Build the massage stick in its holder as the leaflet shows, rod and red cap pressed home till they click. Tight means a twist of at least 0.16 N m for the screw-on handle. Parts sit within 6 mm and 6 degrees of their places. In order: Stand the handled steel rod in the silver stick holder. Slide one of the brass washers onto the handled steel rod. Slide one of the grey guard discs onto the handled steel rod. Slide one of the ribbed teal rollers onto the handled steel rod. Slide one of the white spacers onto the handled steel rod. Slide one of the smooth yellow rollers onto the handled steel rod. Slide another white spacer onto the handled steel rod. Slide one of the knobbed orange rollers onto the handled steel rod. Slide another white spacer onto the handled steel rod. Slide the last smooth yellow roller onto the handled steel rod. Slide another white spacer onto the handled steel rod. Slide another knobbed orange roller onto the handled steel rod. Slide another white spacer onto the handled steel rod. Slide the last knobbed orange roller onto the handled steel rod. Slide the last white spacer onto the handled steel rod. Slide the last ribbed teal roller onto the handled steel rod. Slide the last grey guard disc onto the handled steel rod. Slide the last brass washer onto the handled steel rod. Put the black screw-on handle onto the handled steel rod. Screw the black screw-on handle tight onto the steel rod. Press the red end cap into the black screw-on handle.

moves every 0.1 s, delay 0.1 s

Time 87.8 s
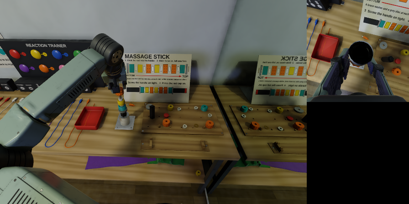C542 R459596382489587548597500523038e420574281 E511542

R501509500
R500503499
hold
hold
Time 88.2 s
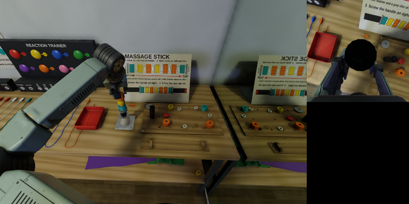C542 R459601382489587548597500523038e420576280 E511542

R501500500499500500510
R501500500499500500508
hold
hold
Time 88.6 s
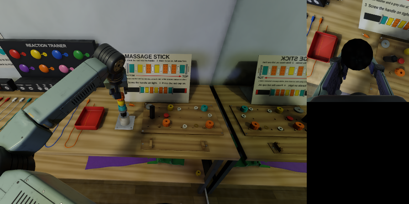C542 R460602382489587547597500522044e420576280 E511542

R500499497
R504497483
R510494470
R522496472500498500500
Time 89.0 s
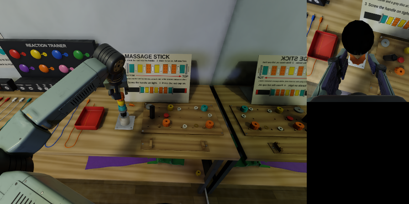C542 R460601379489587547597500523047e419576278 E511542

R535501484498495499500
R548508503496492499500e518491540
R555512518495489499500e529490557
R559514524496488498500e537492561
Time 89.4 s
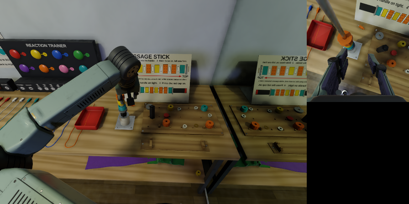C542 R474601372487588545596499529047e421573284 E511542

R559514525496489498500
R558514524496489498500
R559514524497489499500
R560514525497489499500e555485543
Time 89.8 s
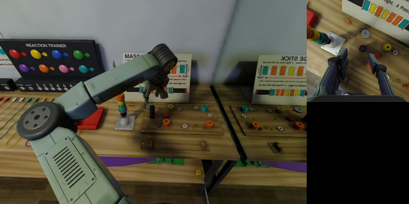C542 R499607383482592536589499546047e439570309 E511542

R559514525497489498500
R558513525497489498500
R560514525497489497500
R559514525497490498500
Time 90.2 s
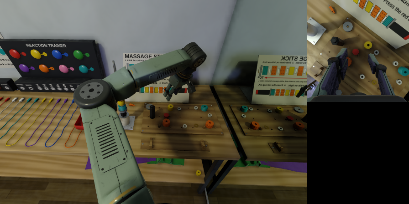C542 R525613394479594527580501560047e464566327 E511542

R558514524497490498500
R555515523497489498500
R552516522497488497500
R542525518498492498500
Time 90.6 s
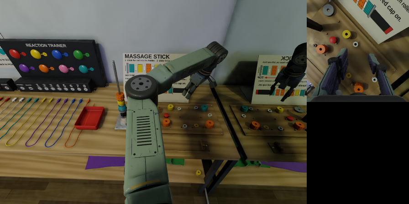C542 R549619405477596517569503573047e495569336 E511542

R529537513500497499500
R515546508501499499500
R506546504
R499531502
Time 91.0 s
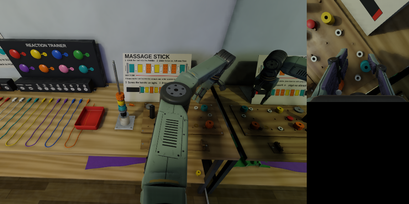C542 R563633410478597513562504578047e516576336 E511542

R499512501
hold
R499500500500500500500
R499501500500500500483
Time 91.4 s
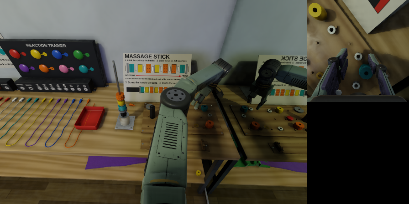C542 R563641411478597514563503578047e516580336 E511542

R500506501
R500513501
R500516500
R500515500
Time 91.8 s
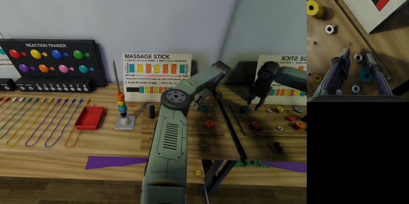C542 R563645411478597514563503578032e516581336 E511542

R500512500
R500509500
R500505500
hold
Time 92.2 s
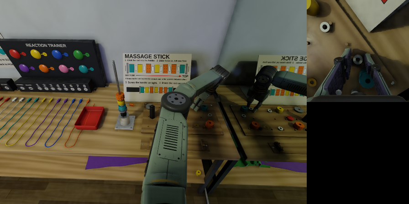C542 R563650411478597514563503578030e516584336 E511542

hold
R500501500500500500484
hold
hold
R501501501
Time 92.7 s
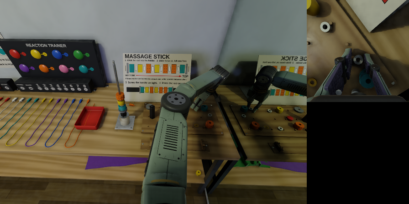C542 R563650411478597513563504578024e516584336 E511542

hold
hold
R499494500
R497479500
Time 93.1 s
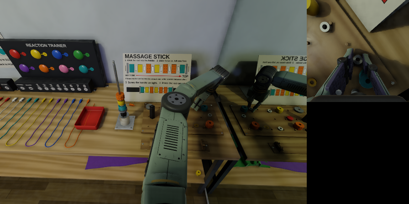C542 R563650411478597513563504578020e516584336 E511542

R491463498500501500500
R478453494500504500500e465479503
R466453492500507500500e452480502
R457454490500509500500
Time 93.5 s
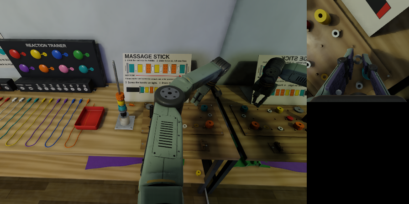C542 R559636409478596515565503576019e508578336 E511542

R454457488499509501500
R451456488500509501500
R452457488500509500500
R451456488499509500500
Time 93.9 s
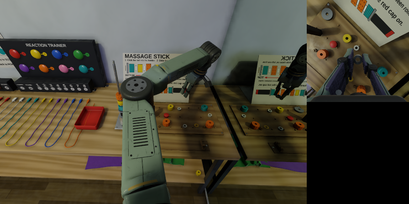C542 R540617405480596519574502567019e484568334 E511542

R451456488499509501500
R452456488500510501500e459470476
R453457488500510500500e462470474
R452457488500509500500
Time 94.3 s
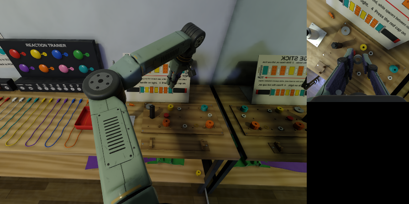C542 R520599399483596523583502556019e465558325 E511542

R452457488500509500500
R452457488500509501500
R453457488500509501500
R453457489500509500500
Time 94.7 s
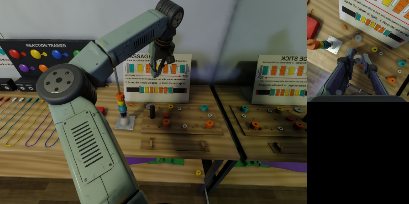C542 R499580394486596526590502544019e451549313 E511542

R453458489500509500500
R454460489501510501500
R455464489501510501500
R456472489500507500500
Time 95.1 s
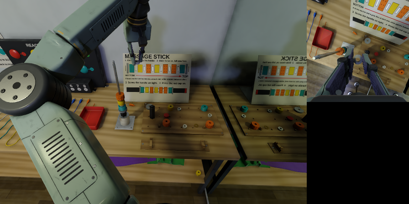C542 R479562389489595529595502530019e442543302 E511542

R461483490500503500500
R467490492500502501500
R476495494
R488498497500501500500
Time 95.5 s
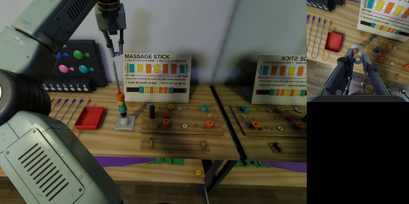C542 R462553384492595530597501523019e437541295 E511542

hold
hold
hold
R500508500
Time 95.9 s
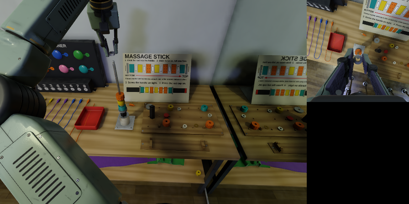C542 R459552383492595530598501522019e436541293 E511542

R500516499
R500519499
R500518500
R500518500501500500500
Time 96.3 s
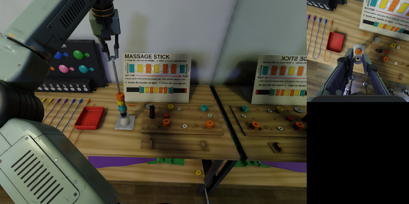C542 R459558383492595530598502522019e434544292 E511542

R500521500503500501500e490516496
R500525499506500501500
R500531499509500502500
R500534499511500502500
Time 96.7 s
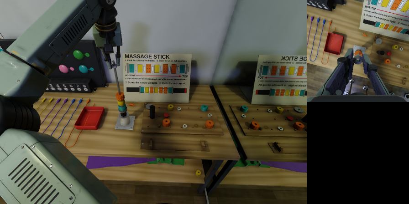C542 R459567383491593534598502522019e429551290 E511542

R500535499510500502500
R500538499507500501500
R500540499
R500539500
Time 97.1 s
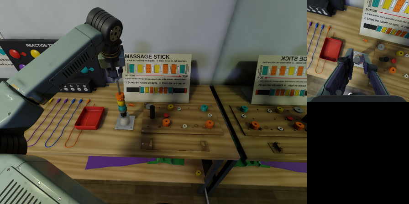C542 R459582382487587547597502523019e422561282 E511542

R500537500
R500529500
R500518500
R500508500
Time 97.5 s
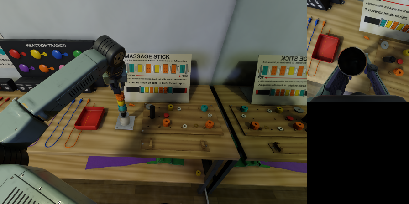C542 R459597382488587547597502522019e420569280 E511542

hold
hold
hold
R500500500500500500524
hold
